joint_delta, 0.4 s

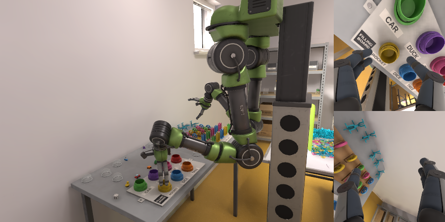R joints 17 -5 138 0 -109 0, 515 -355 224, 86 -27 -43, 42 -12 90, 126, tips 0 -75 146, 12 74 147, -12 74 147. L joints 36 -17 131 41 -104 110, 331 318 66, 0 0 -100, 68 -74 0, 76, tips 0 48 145, 12 -45 145, -12 -46 146. Torso joints 593. Base. Camera -166 953 532, 57 -80 -21, -82 -57 -6

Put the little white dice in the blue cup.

Ri500500500m500500500 L514575459510465514465t500480485i500519486m500519485 B500500500
